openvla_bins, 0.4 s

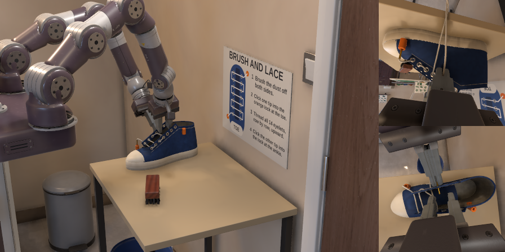R -89 1 1883, -3 70 71, 88 -32 35, 26. L -115 7 1934, 44 85 -31, 85 -28 44, 2. Base. Camera 782, -1 -94 -35

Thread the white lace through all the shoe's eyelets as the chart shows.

126 136 136 129 118 123 34 128 128 128 128 128 128 0 128 128 128
